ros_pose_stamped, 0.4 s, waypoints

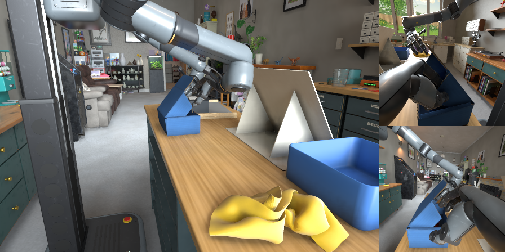R 436 -219 960, -48 53 -70, 31 85 42, 58, tips 17 10 124, 27 84 125, 6 84 125, -16 84 121. L 417 46 919, -69 -21 -69, -4 97 -26, 0, tips 17 -37 123, 24 -51 125, 6 -51 123, -14 -43 56. Base. Camera 194 -1040 1096, 25 93 -27, 97 -26 -1
right_pose: {position: {x: 0.4363, y: -0.2186, z: 0.9605}, orientation: {x: -0.090, y: -0.917, z: -0.259, w: 0.289}}
right_gripper: {position: 0.0576}
right_thumb: {thumb_x: 0.0168, thumb_y: 0.0101, thumb_z: 0.1235}
right_index: {index_x: 0.0269, index_y: 0.0841, index_z: 0.1250}
right_middle: {middle_x: 0.0056, middle_y: 0.0842, middle_z: 0.1248}
right_ring: {ring_x: -0.0159, ring_y: 0.0843, ring_z: 0.1213}
left_pose: {position: {x: 0.4174, y: 0.0459, z: 0.9193}, orientation: {x: -0.032, y: -0.919, z: 0.127, w: 0.373}}
left_gripper: {position: 0.0000}
left_thumb: {thumb_x: 0.0174, thumb_y: -0.0373, thumb_z: 0.1227}
left_index: {index_x: 0.0238, index_y: -0.0513, index_z: 0.1246}
left_middle: {middle_x: 0.0056, middle_y: -0.0509, middle_z: 0.1228}
left_ring: {ring_x: -0.0135, ring_y: -0.0427, ring_z: 0.0564}
base: {forward: 0.0000, left: 0.0000, turn_left: 0.000}

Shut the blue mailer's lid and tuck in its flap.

right_pose: {position: {x: 0.4221, y: -0.2278, z: 0.9785}, orientation: {x: -0.197, y: -0.927, z: -0.254, w: 0.192}}
right_gripper: {position: 0.0960}
right_thumb: {thumb_x: 0.0168, thumb_y: -0.0115, thumb_z: 0.1221}
right_index: {index_x: 0.0290, index_y: 0.1042, index_z: 0.1236}
right_middle: {middle_x: 0.0056, middle_y: 0.1068, middle_z: 0.1239}
right_ring: {ring_x: -0.0179, ring_y: 0.1042, ring_z: 0.1214}
left_pose: {position: {x: 0.4176, y: 0.0463, z: 0.9186}, orientation: {x: -0.032, y: -0.919, z: 0.128, w: 0.373}}
left_thumb: {thumb_x: 0.0206, thumb_y: -0.0593, thumb_z: 0.1137}
left_index: {index_x: 0.0228, index_y: -0.0362, index_z: 0.1176}
left_middle: {middle_x: 0.0056, middle_y: -0.0428, middle_z: 0.1187}
left_ring: {ring_x: -0.0134, ring_y: -0.0427, ring_z: 0.0564}
base: {forward: -0.0001, left: 0.0000, turn_left: 0.000}
